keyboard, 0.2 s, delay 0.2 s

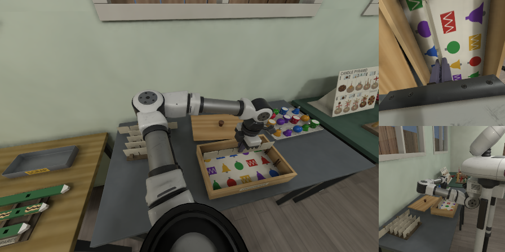R 235 485 345, -2 100 -1, 19 0 -98, 2. Base. Camera 582, 0 70 72, 100 0 0

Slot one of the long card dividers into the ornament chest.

> f19 x2
